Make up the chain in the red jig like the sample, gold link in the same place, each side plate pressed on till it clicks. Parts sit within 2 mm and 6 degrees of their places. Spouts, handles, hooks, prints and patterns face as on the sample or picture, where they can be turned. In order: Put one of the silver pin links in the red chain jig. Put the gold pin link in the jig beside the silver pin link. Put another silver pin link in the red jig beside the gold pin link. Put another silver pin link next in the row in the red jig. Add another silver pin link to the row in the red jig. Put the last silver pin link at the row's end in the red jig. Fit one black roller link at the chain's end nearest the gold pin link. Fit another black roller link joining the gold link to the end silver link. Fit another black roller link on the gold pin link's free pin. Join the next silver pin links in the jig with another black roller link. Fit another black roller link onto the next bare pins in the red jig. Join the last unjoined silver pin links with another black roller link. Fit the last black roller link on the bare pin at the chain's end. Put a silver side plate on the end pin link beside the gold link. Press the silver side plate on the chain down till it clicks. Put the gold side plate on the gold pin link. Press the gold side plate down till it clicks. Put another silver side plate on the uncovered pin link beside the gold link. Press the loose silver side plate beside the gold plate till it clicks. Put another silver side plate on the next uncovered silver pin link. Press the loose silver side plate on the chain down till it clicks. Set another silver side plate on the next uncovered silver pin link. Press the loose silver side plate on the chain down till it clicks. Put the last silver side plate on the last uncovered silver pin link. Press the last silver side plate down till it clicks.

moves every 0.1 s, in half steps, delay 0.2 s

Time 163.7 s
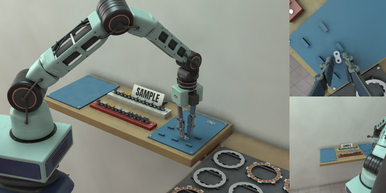C528 R534732626500600500587500550024e477610585

R501504504
R502510506
R501518504
R501520502
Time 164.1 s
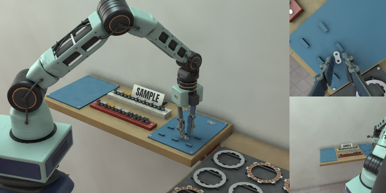C528 R534733626500600500587500550024e477610585

R500512500
R500508500500502500490
hold
hold
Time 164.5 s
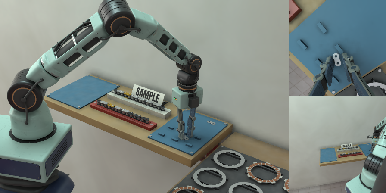C528 R534735626500600500587500549024e478612586

hold
hold
hold
R500498500500500500497
R500486500
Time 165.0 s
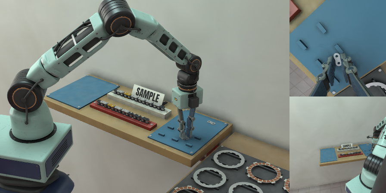C528 R534735627500600500587500549016e478612586

R494464505500498500500e485482491
R482448512500496500500e477472493
R458454528500492500500e470466504
R436468545500486500500
